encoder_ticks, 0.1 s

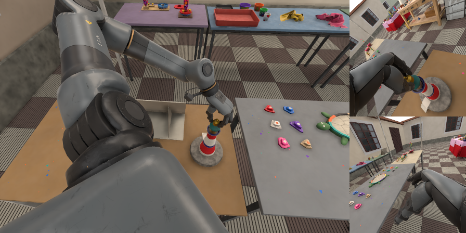R joints -40 39 36 130 -107 46 -141, 422 -349 373, 47 58 -67, 81 -58 6, 96, tips 17 -13 122, 29 106 123, 6 107 125, -18 107 121. L joints 41 102 -74 113 -43 32 104, 435 279 269, 1 0 -100, -46 89 0, 21, tips 17 -26 124, 25 -63 126, 6 -64 125, -13 -40 66. Torso joints 789. Base. Head 56 52. Camera 91 63 777, 34 51 -79, 83 -55 0
1598,2489,2454,3523,825,2567,445,96,17,-13,122,29,106,123,6,107,125,-18,107,121,2516,3209,1204,3332,1554,2417,3231,21,17,-26,124,25,-63,126,6,-64,125,-13,-40,66,789,0,0,2048,2691,2640

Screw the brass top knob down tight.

1599,2490,2454,3524,823,2568,447,96,17,-13,122,29,106,124,6,107,125,-18,107,121,2517,3193,1212,3307,1566,2467,3172,5,17,-36,122,25,-59,124,6,-62,124,-13,-40,65,789,0,0,2048,2690,2640
